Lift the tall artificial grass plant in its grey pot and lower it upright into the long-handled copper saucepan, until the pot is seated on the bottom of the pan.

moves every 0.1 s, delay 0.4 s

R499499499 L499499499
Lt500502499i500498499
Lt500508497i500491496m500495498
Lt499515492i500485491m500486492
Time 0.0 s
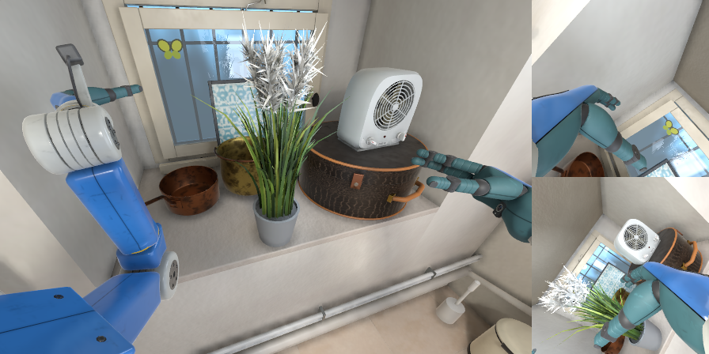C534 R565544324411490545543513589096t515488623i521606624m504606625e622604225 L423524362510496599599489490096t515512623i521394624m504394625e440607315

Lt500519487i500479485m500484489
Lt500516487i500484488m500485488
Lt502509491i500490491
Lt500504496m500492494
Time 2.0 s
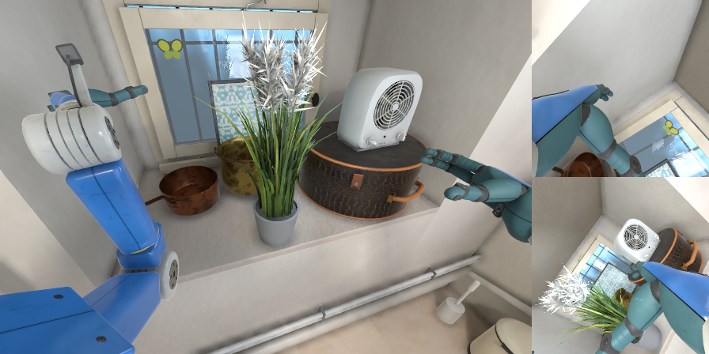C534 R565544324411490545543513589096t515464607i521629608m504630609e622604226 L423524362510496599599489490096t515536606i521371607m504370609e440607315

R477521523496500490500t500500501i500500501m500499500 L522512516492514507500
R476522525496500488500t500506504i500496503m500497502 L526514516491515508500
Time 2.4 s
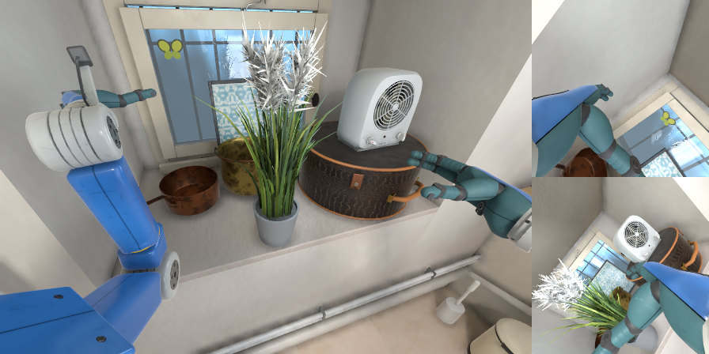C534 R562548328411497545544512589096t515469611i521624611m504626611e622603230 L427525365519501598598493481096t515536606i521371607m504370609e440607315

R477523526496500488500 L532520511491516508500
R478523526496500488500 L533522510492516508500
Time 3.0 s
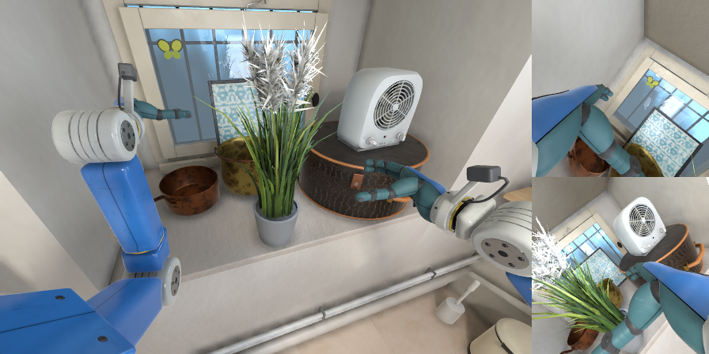C534 R548563343413521544546509588096t515469612i521624611m504625612e619600246 L445536374545523586588502453096t515536606i521371607m504370609e441609313

R481523529497500488500 L541530501492516508500
R482522529496500488500 L542532499492516508500
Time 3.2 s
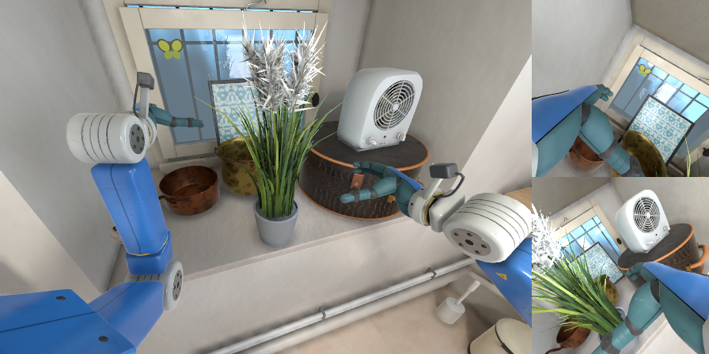C534 R544568349414529543547507588096t515469611i521625611m504625612e617599252 L452541375553530579582504444096t515536606i521371607m504370609e443611312

R483521528496500489500 L543533497492515508500
R486519525497501490500e481495524 L540531496492514507500
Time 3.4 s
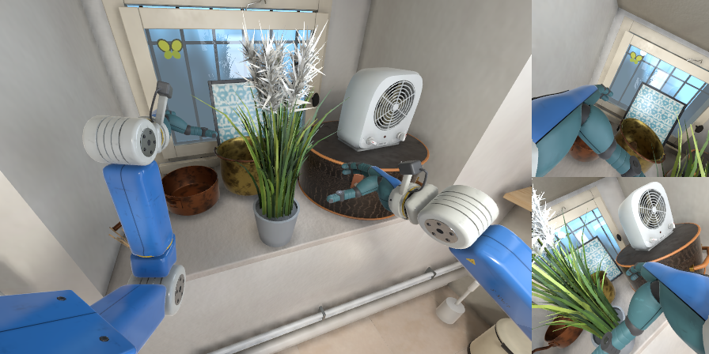C534 R540573354417537542547506588096t515469611i521625611m504625612e615598258 L460548376559538571576504435096t515536606i521371607m504370609e444612311

R489516521498501491500 L535527496493512506500
R491512517498500493500 L528521495495509504500
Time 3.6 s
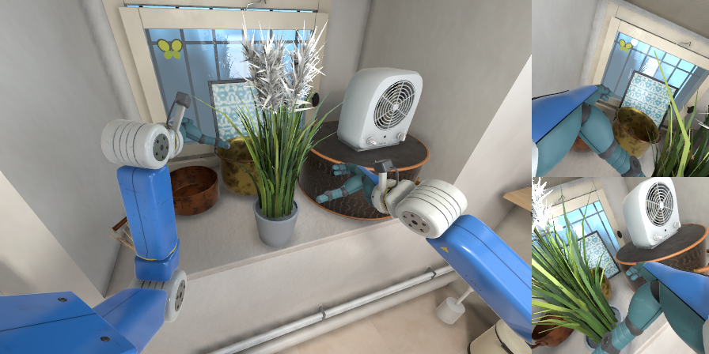C534 R537578360420545541547504588096t515469611i521625611m504625612e612596263 L468554377564546562568504427096t515536606i521371607m504370609e444614309

R493509512498500495500 L521516496496507503500
R496505507499500497500 L513510496498505502500
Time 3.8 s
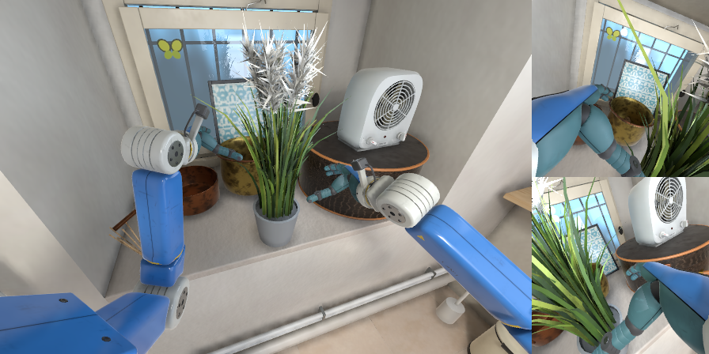C534 R533582366424552539547503588096t515469611i521625611m504625612e608594269 L477561376567552552560503420096t515536606i521371607m504370609e446616307

R498501502 L506504497499502501500
hold
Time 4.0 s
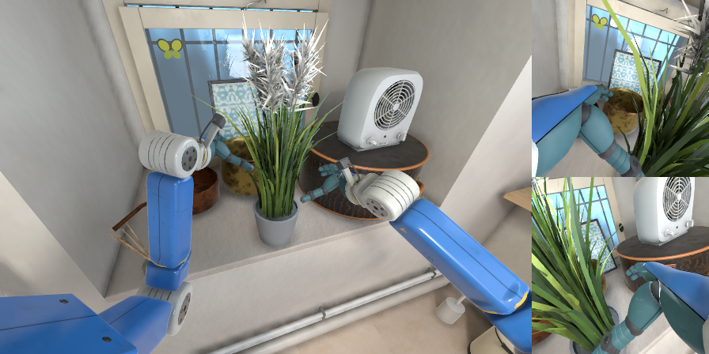C534 R531586371428557539548501588096t515469611i521625611m504625612e605594273 L484567375569558544553502415096t515536606i521371607m504370609e448617306

hold
hold
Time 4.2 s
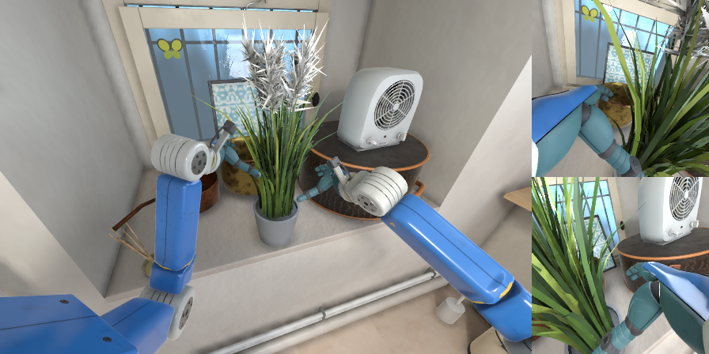C534 R530589374430561538548501588096t515469611i521625611m504625612e603592275 L489571374570560539548500412096t515536606i521371607m504370609e449618305

hold
hold
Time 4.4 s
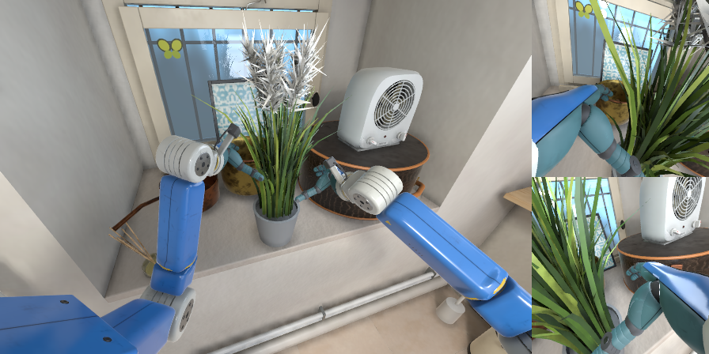C534 R529589375431562537548500588096t515469611i521625611m504625612e602592276 L490572374570561537546500411096t515536606i521371607m504370609e449619304

R501498498 L499498499
hold
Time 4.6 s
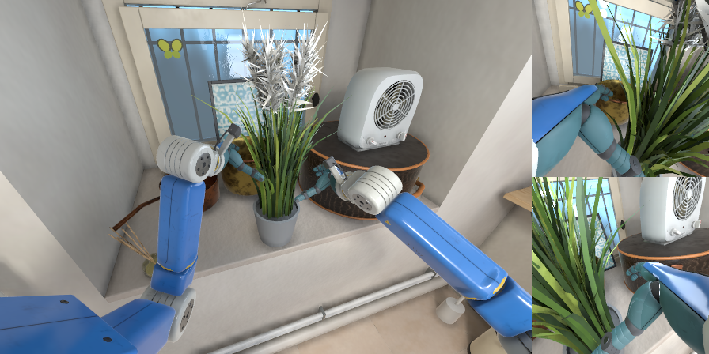C534 R529589375431561538548500588096t515469611i521625611m504625612e602592276 L490572374570561537547500412096t515536606i521371607m504370609e449619304

L500498498
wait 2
R498500499m500500501 L501500499t500499501i500501501m500502501
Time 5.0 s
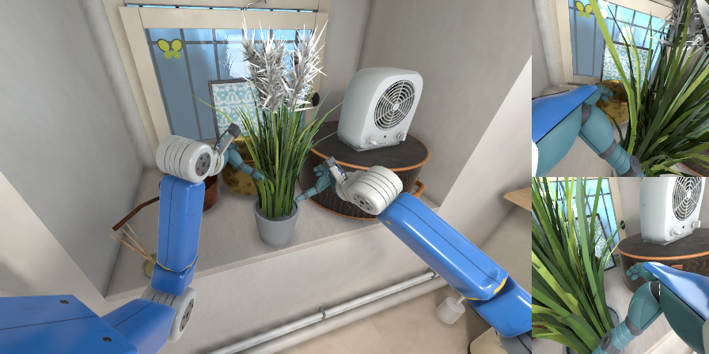C534 R529589374431561538548500588096t515469611i521625611m504625612e602592276 L490572374570561537547500412096t515536606i521371607m504370609e449619304

R491505499t500504503i500496503m500496504 L504505499t500495505i500505505m500506505
R483511500m500495504 L509512499
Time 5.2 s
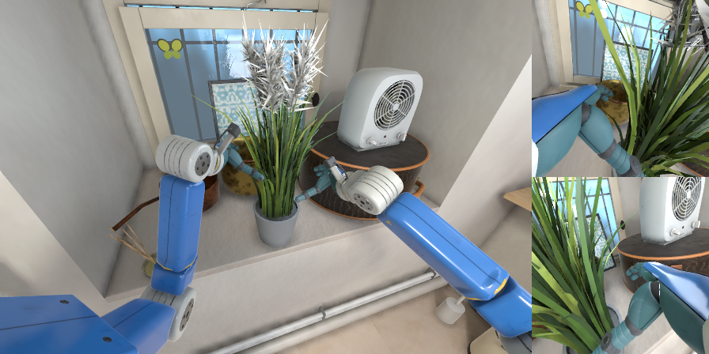C534 R529589374431561538548500588096t515469611i521625611m504625612e602592276 L490572374570561537547500412096t515536606i521371607m504370609e449618304

R476517503500499500500t500504503i500496503m500494504 L515518502500499500500t500496504i500505504m500505504
R473520507i500497503 L519521505m500501500e503509489
R474520508t500502501i500497503 L520520507t500496502i500505503m500502501e496505493
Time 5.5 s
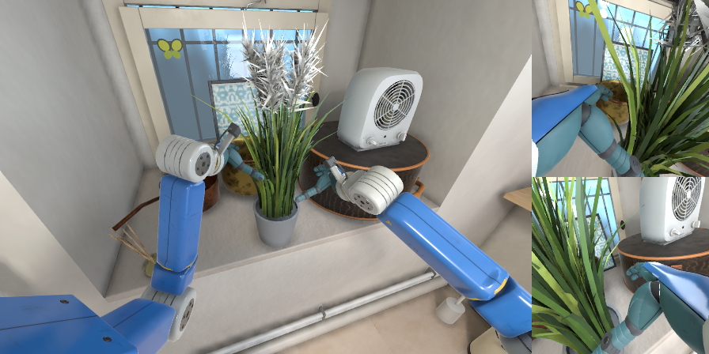C534 R529589374431561538548500588096t515469611i521625611m504625613e602592276 L490572374570561537547500412096t515536607i521371607m504370609e449618304

R478517508t500499499i500501499 L518517507t500499500i500501501m500501501e490502497
R484513506t500504502i500496502m500497501 L515513506t500499501i500502501m500501501e493500499
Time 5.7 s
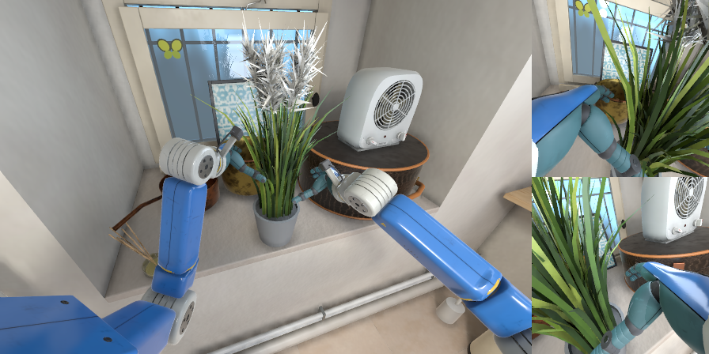C534 R526591375431562538548500588096t515471613i521622613m504622616e600593277 L492574374570561537547500412096t515533610i521374611m504374612e449620303

R489509504t500501501i500499501m500500501 L511509504t500494504i500505502m500503501
R494504501t500504502i500497502m500499501 L506504502t500501500i500499499m500499500
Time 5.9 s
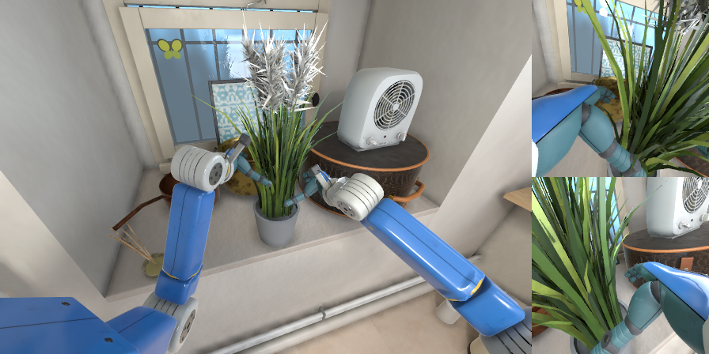C534 R521595376430562537547500588096t515473615i521620615m504619617e597595279 L496578375570561537547500412096t515531612i521376613m504376614e450622301

R498501500t501510504i500493503m500497501 Lt500502499m500499500
Rt500499500i500501500m500501500 Li500496498
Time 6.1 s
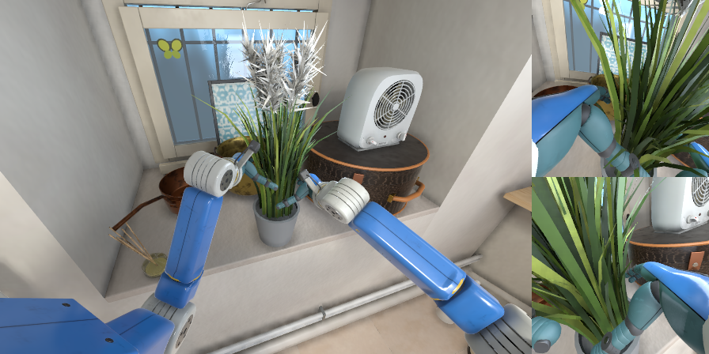C534 R516599378430562537547500588096t515474615i521619616m504618618e593596280 L499582377569562537548500412096t515529612i521379614m504377614e449622300

Rm500502499
hold
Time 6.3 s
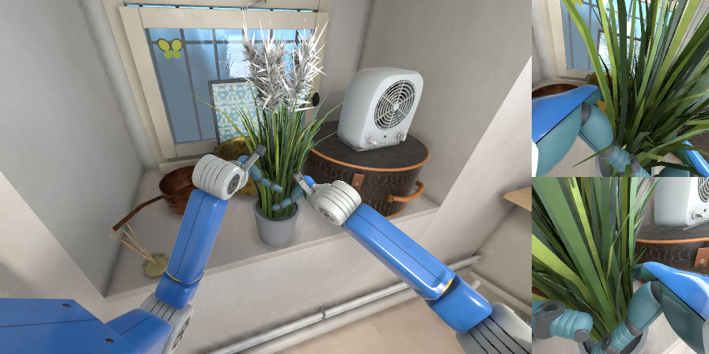C534 R514601379430562537547500588096t515476616i521617617m504617618e591597280 L502584378569562537548500412096t515528614i521380615m504378614e448622299

Rt500504502i500494504m500495503 Lt500495503i500505504m500505504
hold
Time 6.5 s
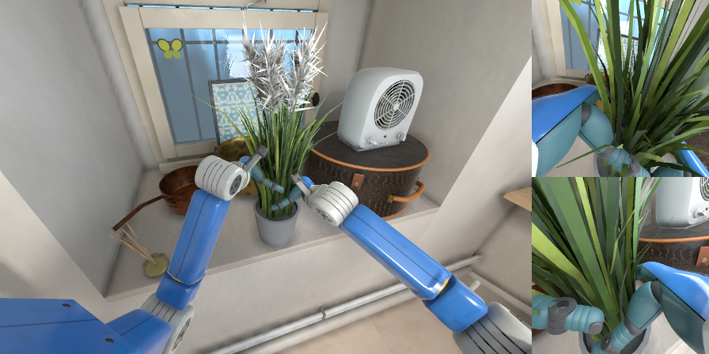C534 R513602379430562537547500588096t515479617i521615618m504617619e590597281 L502585378570561537547500412096t515529614i521379614m504377615e448623299

Ri500492504m500495503 Li500506504m500505504
Ri500492504m500495503 Li500506504m500506504
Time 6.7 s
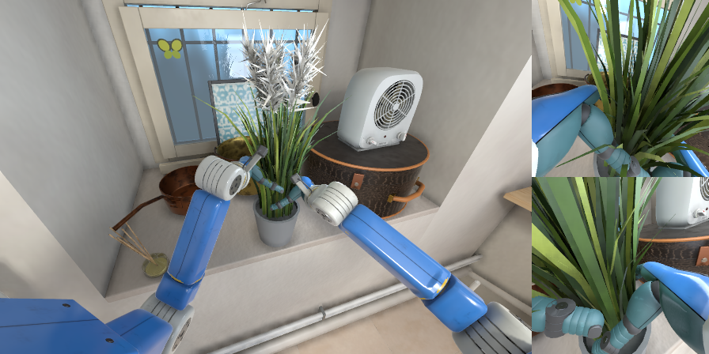C534 R513602379430562537547500588096t515478617i521617618m504618619e590597281 L502585378570561537547500412096t515530613i521377613m504377615e448623299

Rt500501501i500493503m500495503 Lt500499501i500505504m500506504
Rt500501501m500495503 Lt500498501i500505503m500506503
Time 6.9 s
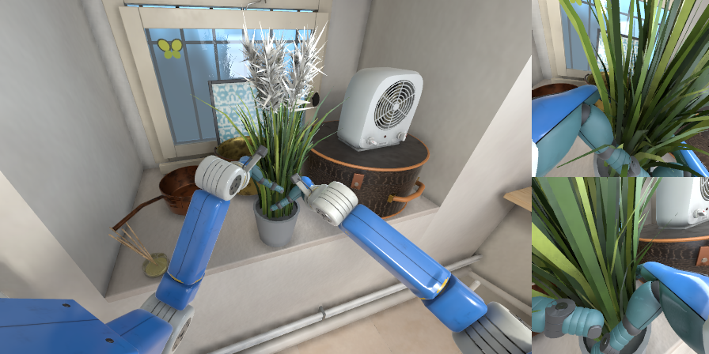C534 R513602379430562537547500588096t515477617i521617618m504617619e590597281 L502585378570561537547500412096t515529614i521378614m504378615e448623299

Rt500496498i500499500m500495502 Lt500496502i500507504m500506503
Ri500502500m500495501 Lt500495503i500508504m500506503
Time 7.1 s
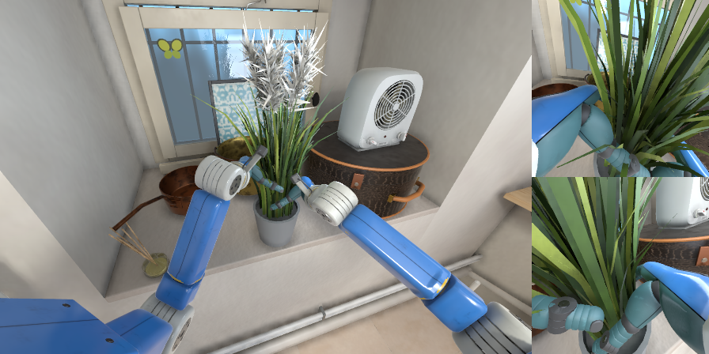C534 R513602379430561537547500588096t515481619i521611622m504613621e590597281 L502585378570561537547500412096t515525616i521382617m504382618e448623299

Rm500495500 Li500507503m500505502
Ri500502499m500495500 Lt500497502i500502501m500505501
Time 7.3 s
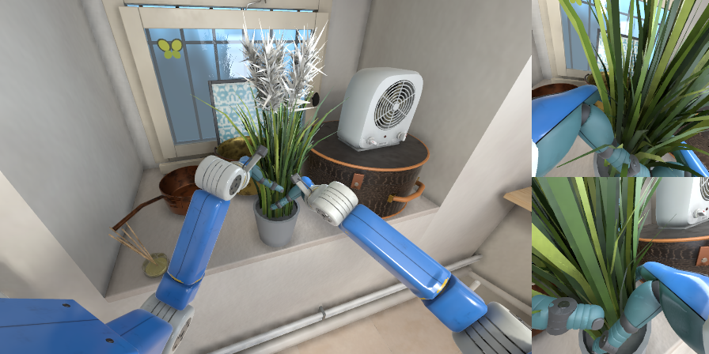C534 R513602379430561537547500588096t515482620i521606624m504610623e590597281 L502585378570561537547500412096t515524616i521386620m504386621e448623299

Rm500495500 L501499498t500494503m500505500
Rm500495500 Lt500498500m500506500
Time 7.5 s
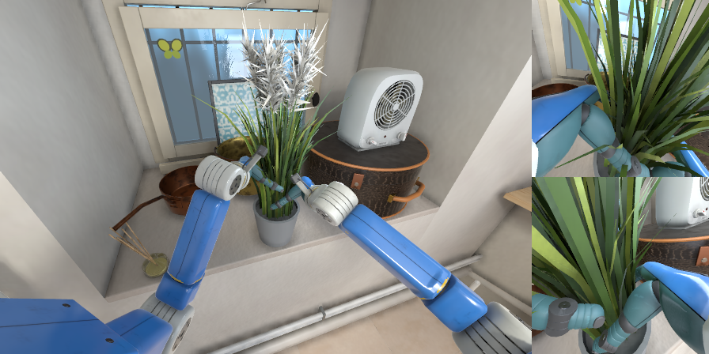C534 R513602379430561537547500588096t515481620i521605624m504607625e590597281 L502585378570561537547500412096t515522618i521389622m504389623e448623299

Rm500495500 Lt501499500m500506500
Rm500495500 Lm500506501
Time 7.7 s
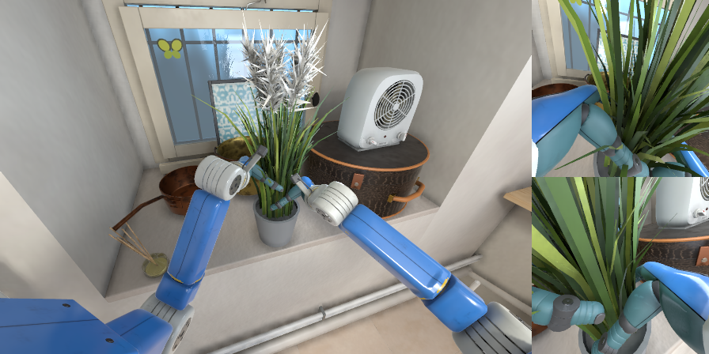C534 R513602379430562537547500588096t515478618i521607624m504604625e590597281 L502585378570561537548500412096t515519619i521393624m504393625e448623299

Rm500495500 Lm500506500
Rt500505502i500496501m500499500 Lm500506500
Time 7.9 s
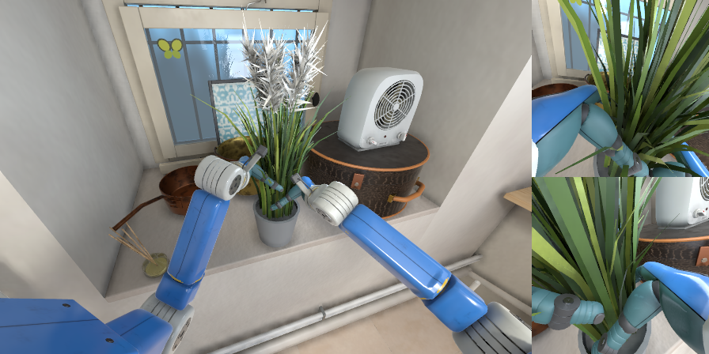C534 R514602379430562537547500588096t515478618i521606624m504600625e590597281 L502585378570561537547500412096t514519620i521392623m504396625e448623299

R500499498500499500500t500511504i500493502m500498500 Lt501493502i500505502m500501500
Rt500516505i500490503m500495500 Lt501487504i500509503m500502501
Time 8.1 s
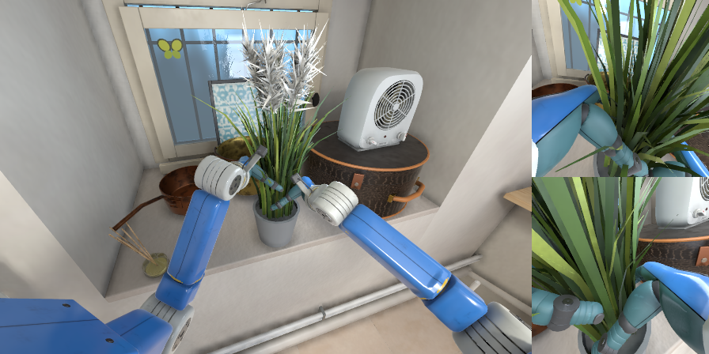C534 R514602379430562537547500588096t515478618i521606624m504597625e590597281 L502585378570561537547500412096t514518620i521392623m504400625e448623299

Ri500490502 Lt501482505i500512504m500505501
R499499499m500495500 Lt501484504
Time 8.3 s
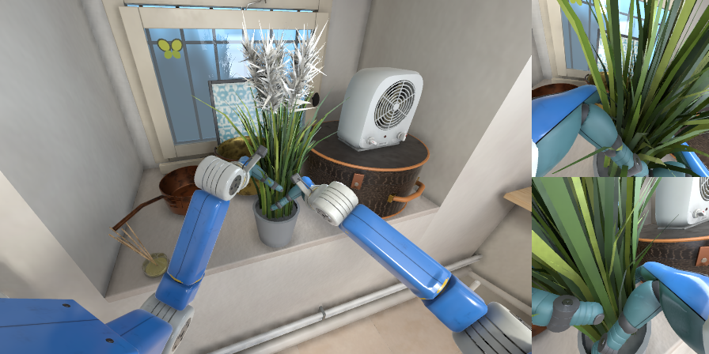C534 R514602379430562537547500588096t515478618i521605624m504596625e590597281 L502585378570561537548500412096t514519620i521392623m504403625e448623299

Rt500509502 Lm500506500
Rm500493500
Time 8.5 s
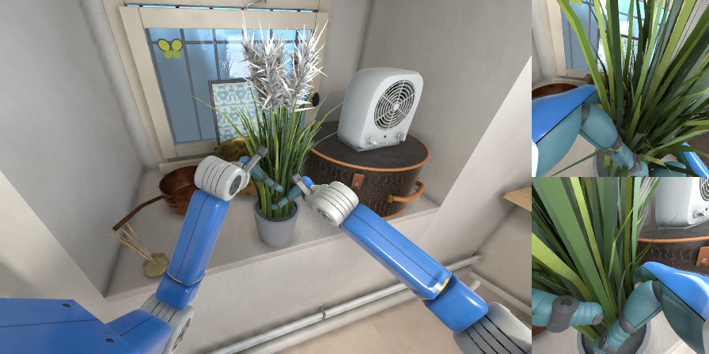C534 R514602379430562537547500588096t515483620i520602625m504595625e590597281 L502585378570561537548500412096t514518620i521393624m504403625e448623299

Rt500507501
hold
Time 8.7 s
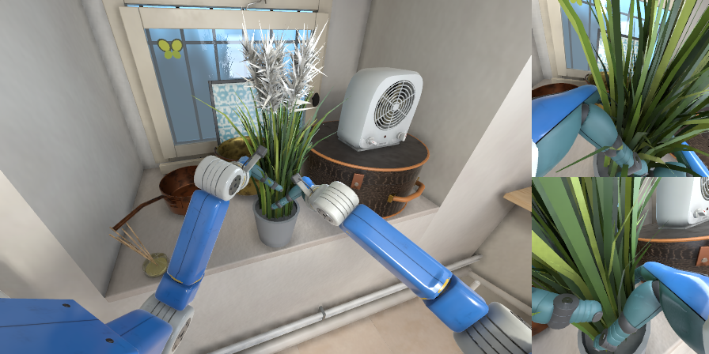C534 R514602379430562536546501589096t515486621i520602625m504596625e591597281 L502585378570561537547500412096t514517621i521394624m504403626e448623299

hold
R500492499 L502493499
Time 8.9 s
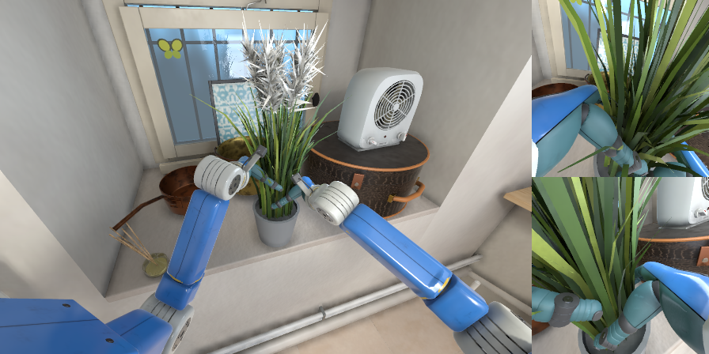C534 R514602379430562536546501589096t515486621i520602625m504597625e591597281 L502585378570561537547499412096t515516621i521394624m504403626e448623299

R500485499 L502486499
R501474499 L502475499
R502465498t499506501i501490503m501492501e500487508 L502466497
R505454496501501500500 L504457496
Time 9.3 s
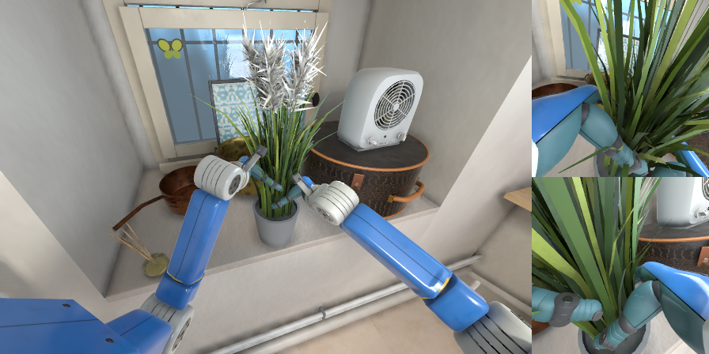C534 R514602379430562536546501589096t515486621i520602625m504596625e591597281 L502585378570561537547500412096t515516621i521394624m504403625e448623299

R508449496501501500500 L508452496
R515445496501502500500 L515447498500502500500
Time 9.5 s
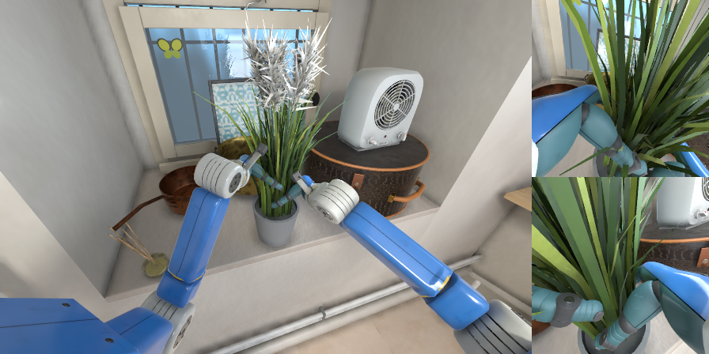C534 R513600379430562536546501589096t515486621i520602625m503596625e591596281 L502583378570561537547499412096t513516621i521394624m504402625e449621300

R522446497501503500500 L522447499500503501500
R533452496501504500500e514478501 L534452499500504501500
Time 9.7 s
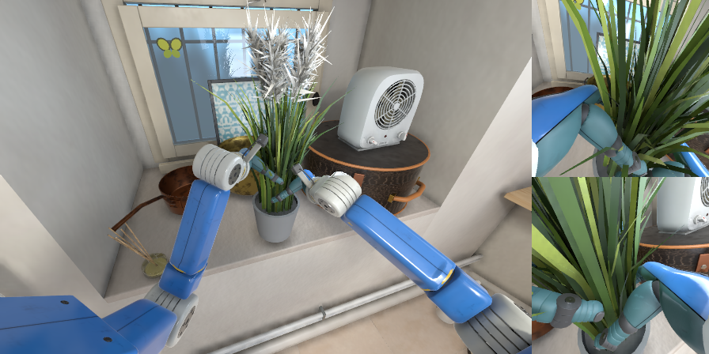C534 R514594379430562536546501589096t514486621i520602625m503596625e591593282 L502577378570561537547500412096t513516621i521394624m504402625e451618304

R542461496501505499500 L543462499501505500500
R551472495501506499500 L552473499501506500500e525470513
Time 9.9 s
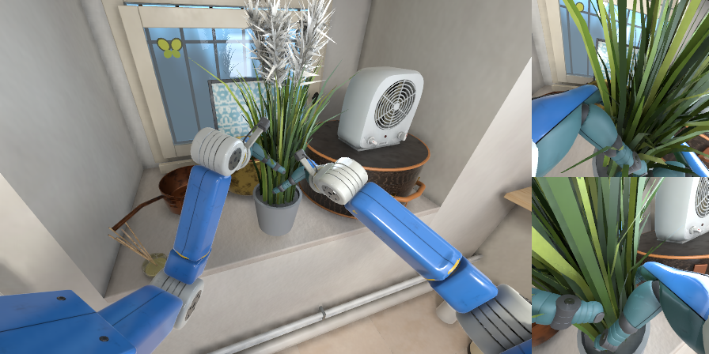C534 R515585379430562537547501588096t514485621i520602625m504595626e592589284 L504568378570561537547500412096t514516621i521394624m504403625e454613310

R555481495501506500500 L556482499501506500500e515474512
R555488496501506500500 L556489500500506500500e515478508
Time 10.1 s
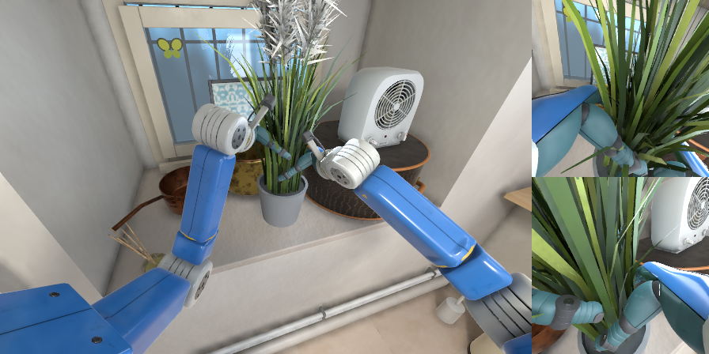C534 R519575379431562538549501587096t514485621i520602625m504595626e594584286 L507558378570562536546499411096t514516621i521394624m504403625e459605316

R552493496501506499500 L552494501500506500500e513480506
R545495496501505499500 L545496500500506500500e510483505
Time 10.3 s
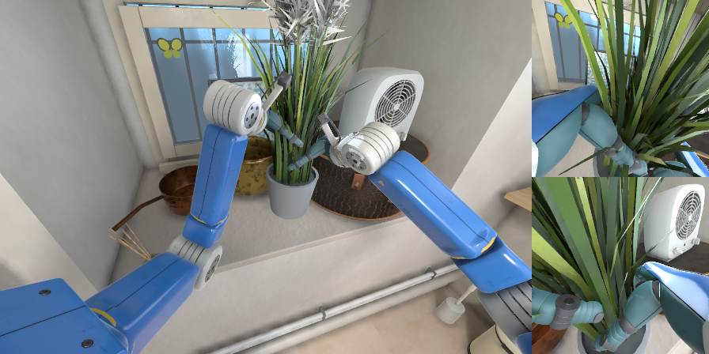C534 R527568379432562540552501585096t514485621i520602625m504595626e597580285 L515551378571562533543500410096t514516621i521394624m504403625e464598320

R537497496501504499500 L537498499501505500500e509486504
R528497497501504499500 L528498499501503499500e505487504
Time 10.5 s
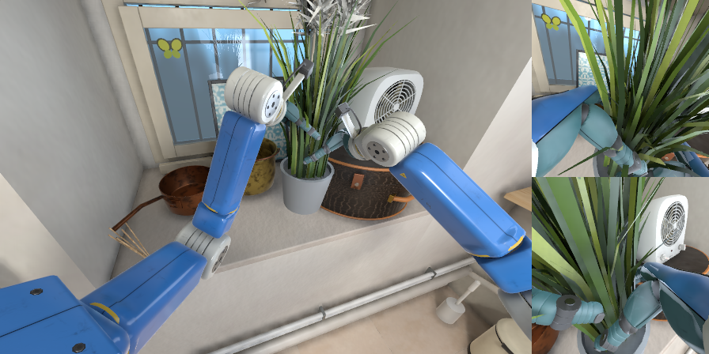C534 R537564379434562543556501583096t514485621i520602625m504595626e602579283 L526547379572562531539500408096t514516621i521394624m504403625e467592323

R520497497 L521498499500503499500e501488504
R510496497 L510497499e497491504
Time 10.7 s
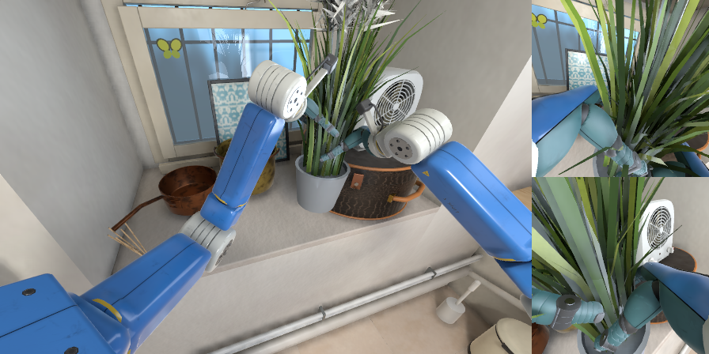C534 R548563379436561546559501581096t514485621i520602625m504595626e606578279 L536546379574562527535500406096t514516621i521394624m504403625e470588324

L502498498
L498498498
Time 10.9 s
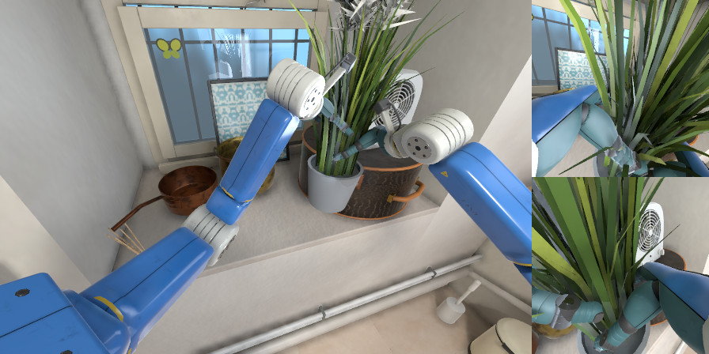C534 R555563379437561548561501579096t514485621i520602625m504595626e609578276 L544546380574562525532500405096t514516621i520394624m504403625e471585325

hold
R497498498
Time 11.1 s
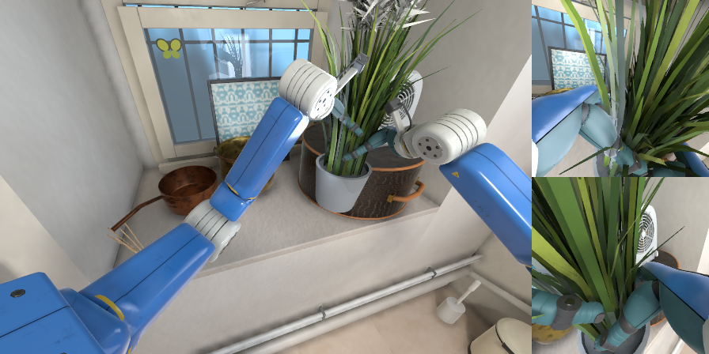C534 R560563379439562549563501577096t514485621i520602625m504595626e611578274 L549546380575562523530500405096t514516621i521394624m504403625e471583326

B500500503
B502499511
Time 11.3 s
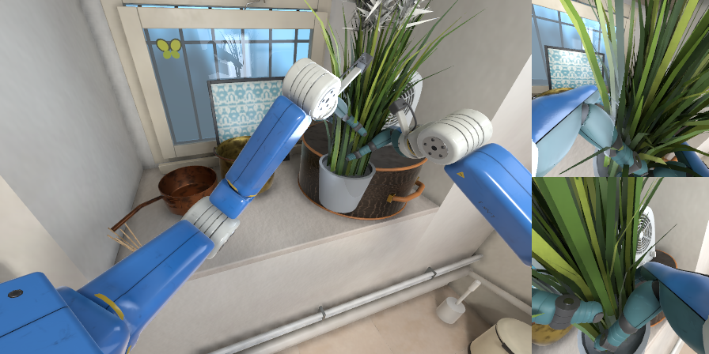C534 R562563379439562550564501577096t514485621i520602625m504595626e611578274 L550546380575562523529499404096t514516621i521394624m504403625e471582326

B503497522
B505496534
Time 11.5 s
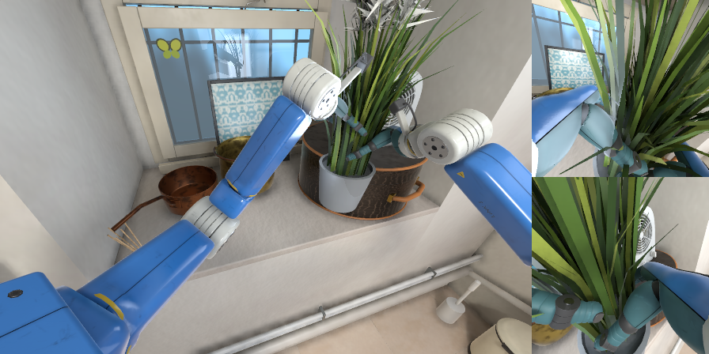C534 R562563379439562550564501577096t514485621i520602625m504595626e612578274 L550546380576562523529499404096t514516621i521394624m504403625e471581326

Lt501486503m500506500 B507495544
Rt500506501i502489503m500494500 B508494554
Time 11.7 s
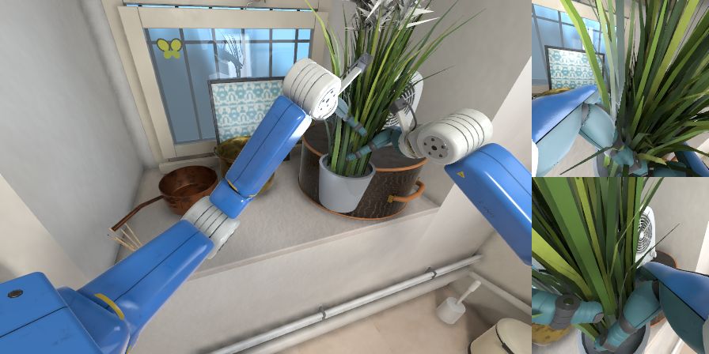C534 R562563379439562550564501577096t514485621i520602625m504595626e612578274 L550546380575562523529500404096t514516621i521394624m504403625e471581326

B509493562
B511492569
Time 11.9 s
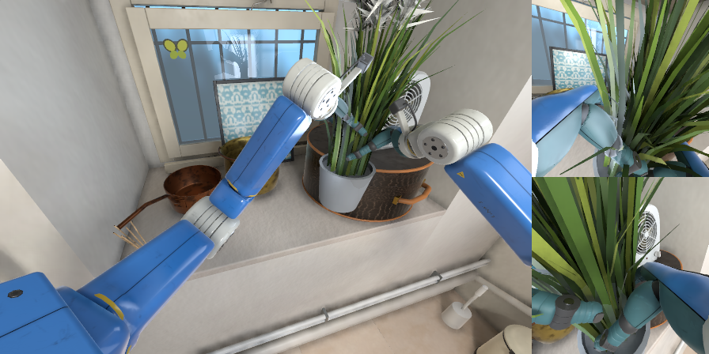C534 R562563379439562550564501577096t514485621i520602625m504595626e612578274 L550546380575562523529500404096t514516621i521394624m504403625e471582327

B511492573
B512492577
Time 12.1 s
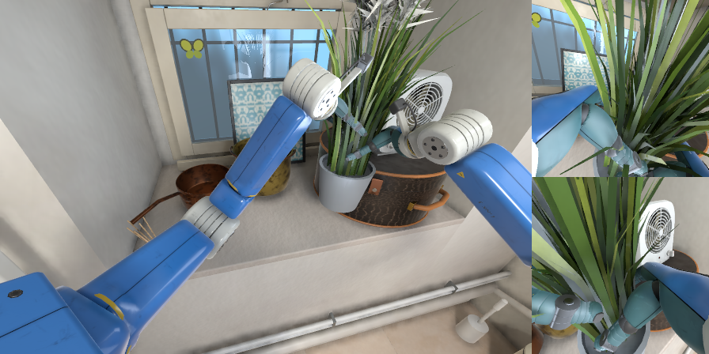C534 R562563379439562550564501577096t514485621i520602625m504595626e611578274 L550546380575562523529500404096t514516621i521394624m504403625e471582327

B512491578
B512491577
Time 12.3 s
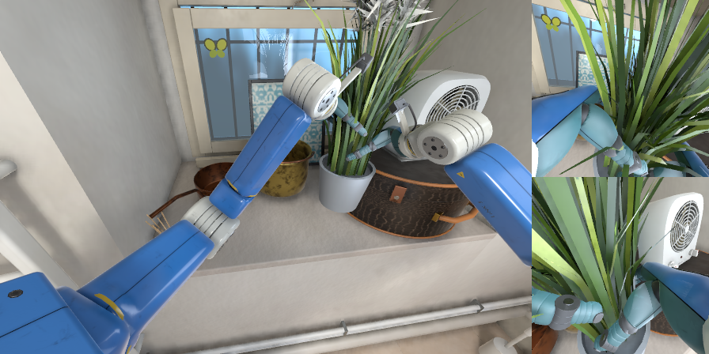C534 R562563379439562550564501577096t514485621i520602625m503595626e611578274 L550546380575562523529499404096t514516621i520394624m504403625e471582326

B511492574
B511493570
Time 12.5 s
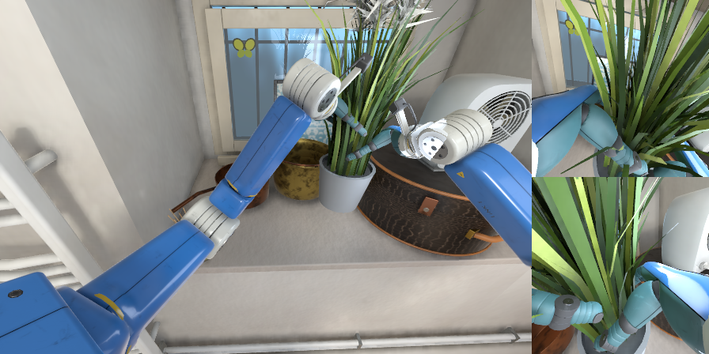C534 R562563379439562550564501577096t514485620i520602626m503595626e612578274 L550546380576562523529499404096t514516621i520394624m504403625e471582326

B510493564
B508494556
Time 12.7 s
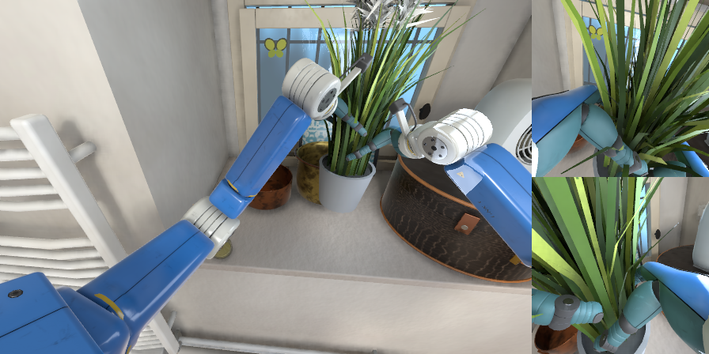C534 R562563379439562550564501577096t514485620i520602626m503595626e612578274 L550546380576562523529499404096t514516621i520394624m504403625e471582326

B506495546
B505496537
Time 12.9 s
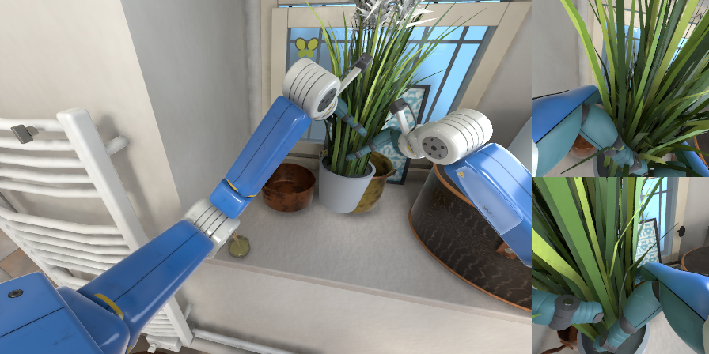C534 R562563379439562550564501577096t514485620i520602626m503595626e611578273 L550546380576562522529499404096t514516621i520394624m504403625e471582326

B504497525
R498497496501500500500 B502498514
